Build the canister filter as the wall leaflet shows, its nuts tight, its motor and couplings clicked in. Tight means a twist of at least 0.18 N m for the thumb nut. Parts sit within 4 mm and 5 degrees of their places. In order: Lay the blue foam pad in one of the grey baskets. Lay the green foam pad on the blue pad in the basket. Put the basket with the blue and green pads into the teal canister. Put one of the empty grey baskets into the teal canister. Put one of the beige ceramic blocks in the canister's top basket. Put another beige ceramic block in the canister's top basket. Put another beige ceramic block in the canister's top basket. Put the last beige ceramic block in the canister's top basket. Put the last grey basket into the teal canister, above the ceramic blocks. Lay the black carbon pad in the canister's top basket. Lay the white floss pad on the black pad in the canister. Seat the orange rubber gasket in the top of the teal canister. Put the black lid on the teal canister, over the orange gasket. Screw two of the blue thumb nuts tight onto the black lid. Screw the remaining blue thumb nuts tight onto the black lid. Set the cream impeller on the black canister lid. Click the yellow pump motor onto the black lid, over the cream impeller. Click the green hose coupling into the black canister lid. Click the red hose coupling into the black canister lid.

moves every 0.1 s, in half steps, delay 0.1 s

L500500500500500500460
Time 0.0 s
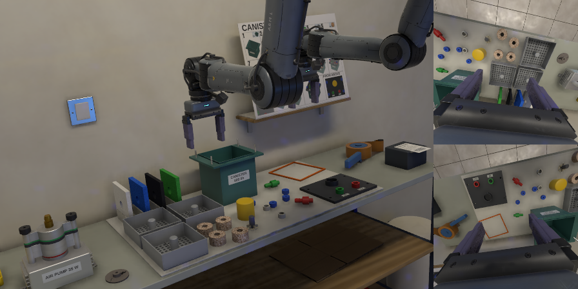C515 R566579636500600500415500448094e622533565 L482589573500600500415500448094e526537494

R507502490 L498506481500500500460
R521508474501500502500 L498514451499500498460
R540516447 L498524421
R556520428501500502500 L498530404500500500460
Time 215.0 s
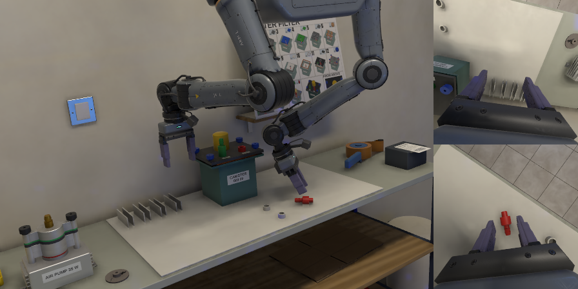C515 R559647611542590490477500403046e614552608 L460605585500600500415500448076e526544523

R500500500500500500500
hold
R498502501
R501510502
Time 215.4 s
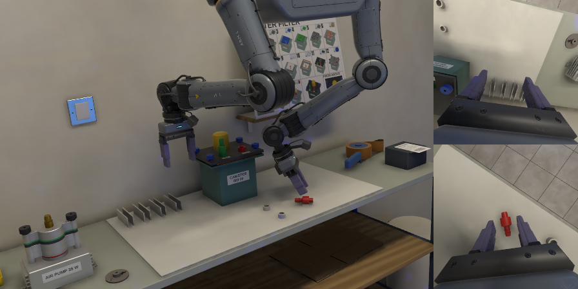C515 R559648611542590490477500403046e614552608 L460605585500600500415500448076e526544523

R501518502
R501534502
R501544502
R498538501
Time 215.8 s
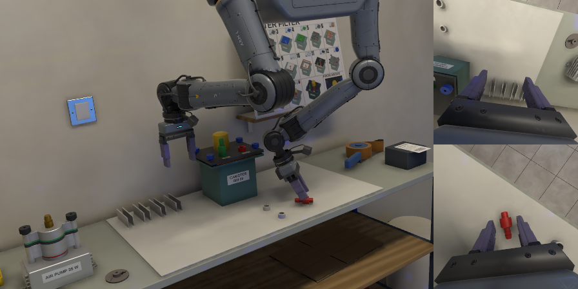C515 R560655611542590490477500403046e610553610 L460605585500600500415500448076e526544523

R500524500
R500512500
hold
hold
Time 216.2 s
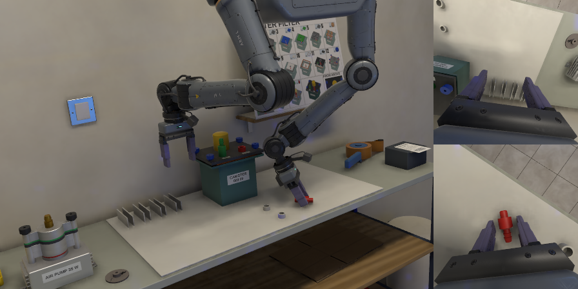C515 R560658611542590490477500403046e607553610 L460605585500600500415500448076e526544523

R500498500500500500470
hold
hold
hold
hold
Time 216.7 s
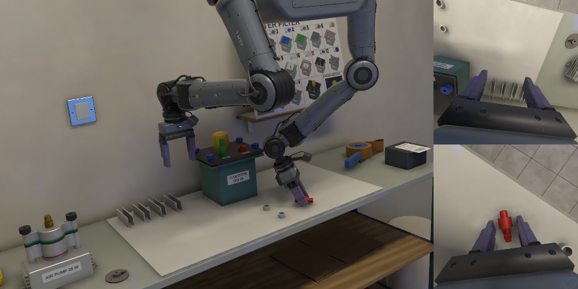C515 R560658611542590490477500403043e607553610 L460605585500600500415500448076e526544523

hold
hold
hold
R498486501501500502500
R494468502501500504500
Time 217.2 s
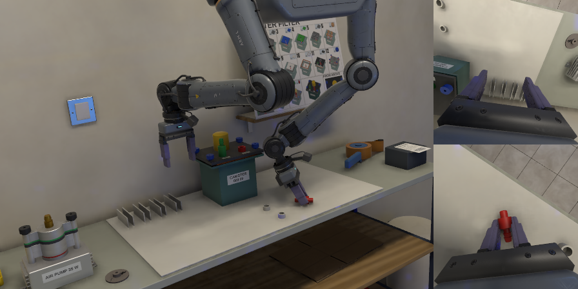C515 R560658611542590490477500403026e609553610 L460605585500600500415500448076e526544523

R480452507499498518500
R467440516500496533500
R453436521502494546500
R441436525504494558500
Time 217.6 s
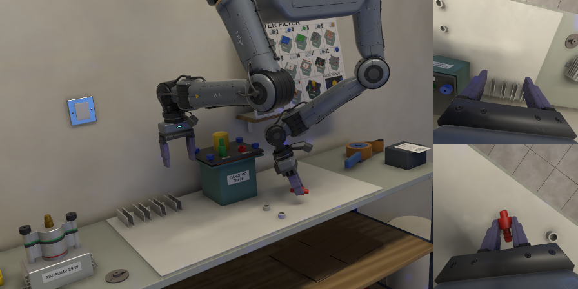C515 R555648613529595490479497402026e618552608 L460605585500600500415500448076e526544523

R435436527505492562500
R435434527505492562500
R433430528505492562500
R433428528506492561500
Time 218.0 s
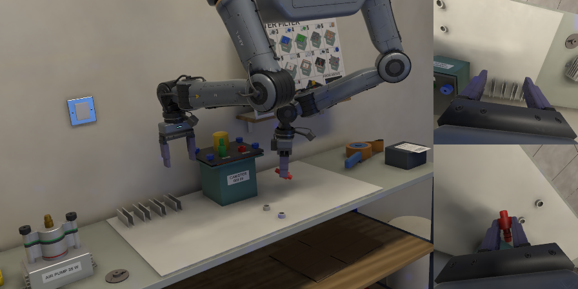C515 R542633619486599494487492401026e633548607 L460605585501600500415500448076e526544523

R435426530506492561500
R437424533506492561500
R435426540506494561500
R431432545506494561500
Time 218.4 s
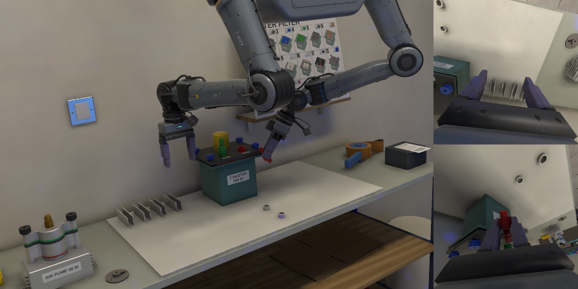C515 R526615626438579496498494400026e643544610 L460605585500600500415500448076e526544523

R430446553507496558500
R437464556508498550500
R454482542506498534500
R474496522502498519500
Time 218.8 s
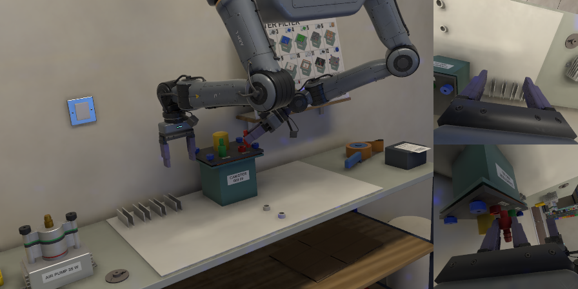C515 R513605637414551497502498400026e640545614 L460605585500600500415500448076e526544523

R492502509502500509500
hold
hold
hold
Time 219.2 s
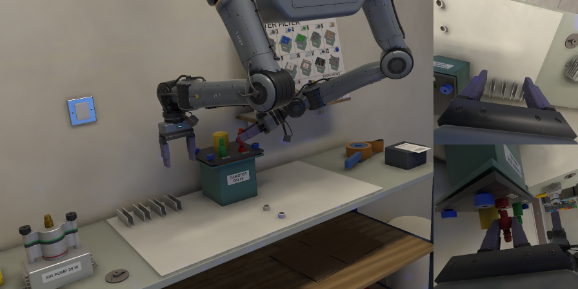C515 R509604640410543498503500400026e638546616 L460605585500600500415500448076e526544523

R498502501
R498506501
R500514500498500501500
R502522499
R502524499499500498500
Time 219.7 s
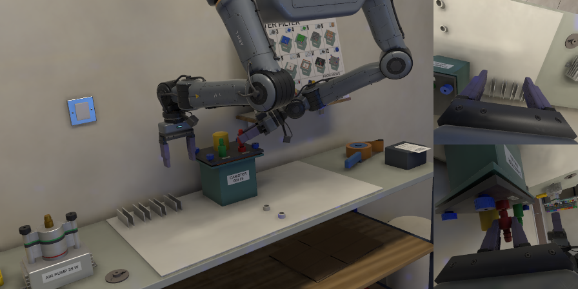C515 R509606640410543497503500400026e637547616 L460605585500600500415500448076e526544523

R503528498499500496500
R506532495500500493500
R511538494500500490500
R512540493500500487500
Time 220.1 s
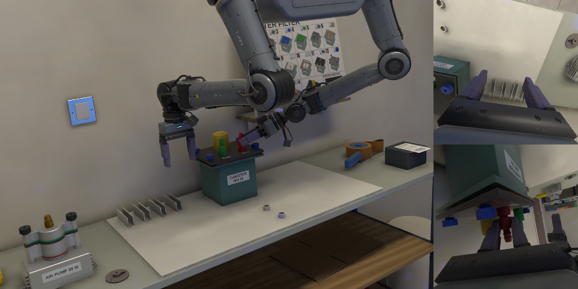C515 R509609640410543497503499400026e635547616 L460605585500600500415500448076e526544523

R512536493
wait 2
R512532493
R511526494500500490500
R506516495500500493500
R503506498500500497500
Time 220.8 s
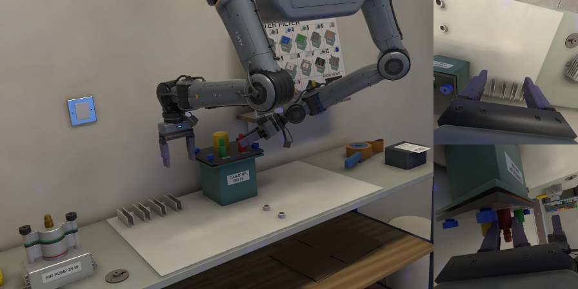C515 R509609640410543497503500400026e636547616 L460605585500600500415500448076e526544523

R502500499499500498500
R500496500500500500500
hold
hold
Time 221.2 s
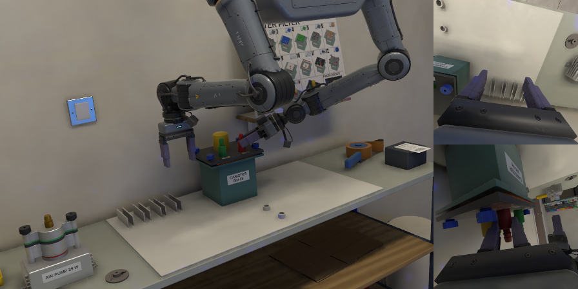C515 R509609640410543498503500400026e635547616 L460605585500600500415500448076e526545523

hold
R500500500
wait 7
R500500500500500500516
hold
hold
hold
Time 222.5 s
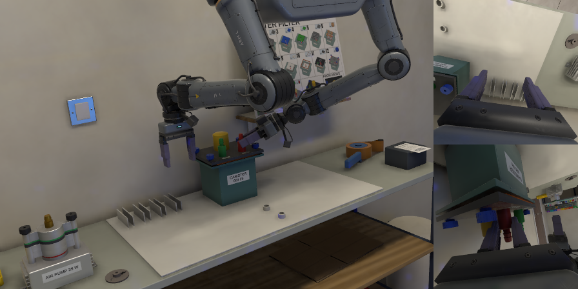C515 R509609640410543498503500400030e635547616 L460605585500600500415500448076e526544523

hold
hold
R506498501
R531484501
R560470499
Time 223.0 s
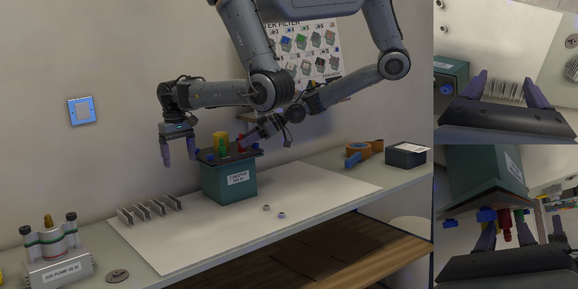C515 R510609640410543498503500400042e638546616 L460605585500600500415500448076e526544523

R580468492 L503500500
R590470486
R597474479
R598478473
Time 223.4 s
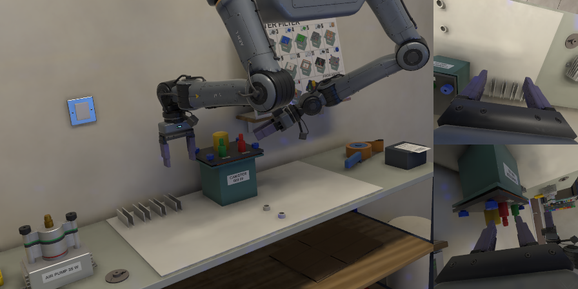C515 R529602638410543498503500400042e656535614 L460605585500600500415500448076e526544523

R585482476
R564484481
R533492490
hold
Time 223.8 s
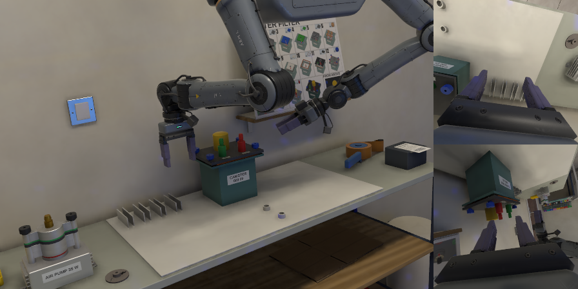C515 R545598633410543498503500400042e667526612 L460605585501600500415500448076e526544523

R497500500
hold
hold
hold
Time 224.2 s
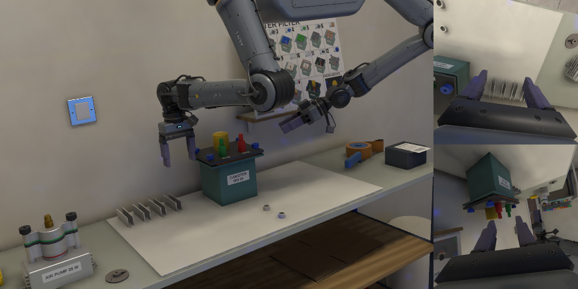C515 R546598633410543498503500400042e667525612 L460605585500600500415500448076e526544523

hold
hold
hold
hold
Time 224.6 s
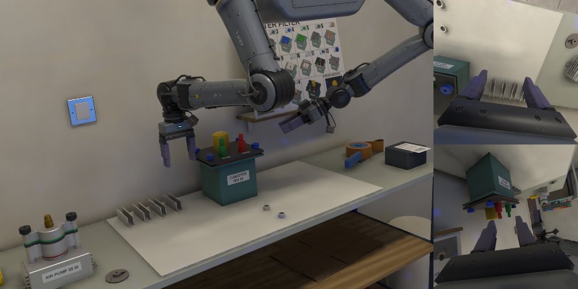C515 R546598633410543498503500400042e667525612 L460605585500600500415500448076e526544523

hold
hold
hold
hold
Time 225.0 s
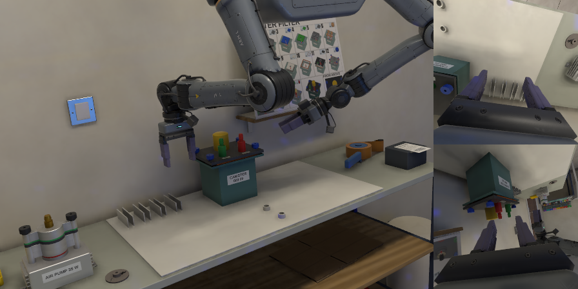C515 R546598633410543498503500400042e667525612 L460605585500600500415500448076e526544523

done
